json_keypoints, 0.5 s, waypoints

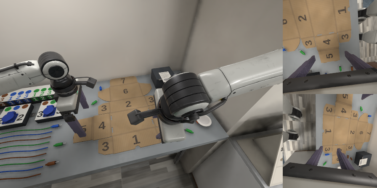R 382 -63 144, 33 5 -94, 94 11 33, 60. L 451 232 89, 0 0 -100, -98 -19 0, 128. Base. Camera 151 -1 545, 70 -1 -72, -2 -100 0
{"right": {"points": [343.5, -69.0, 257.3, 344.7, -67.7, 130.7, 420.2, -59.1, 157.2]}, "left": {"points": [451.5, 231.2, 208.6, 378.5, 217.6, 88.8, 523.8, 245.6, 88.4]}, "base": [0.0, 0.0, 0.000]}

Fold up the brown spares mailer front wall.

{"right": {"points": [288.0, 7.6, 210.3, 320.9, 14.4, 88.2, 386.4, 28.5, 133.4]}, "left": {"points": [456.0, 240.1, 171.7, 383.8, 224.6, 51.7, 528.4, 256.0, 51.8]}, "base": [-0.2, 0.0, 0.000]}
